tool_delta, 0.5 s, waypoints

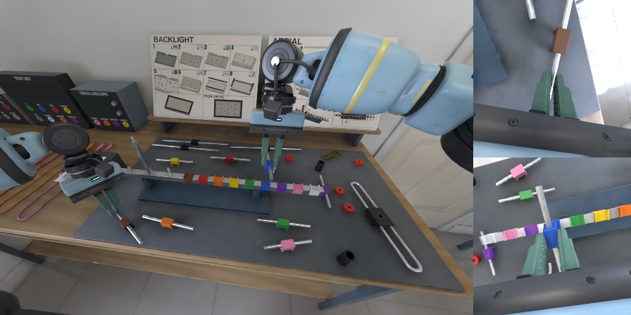R 83 268 288, -4 96 -29, -99 -1 11, 17. L -333 395 228, 19 94 -29, -61 -12 -78, 7. Base. Camera 431, 0 67 75, 100 0 0

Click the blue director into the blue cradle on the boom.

R500500500500500500484 L499500504500500500515 B500500500
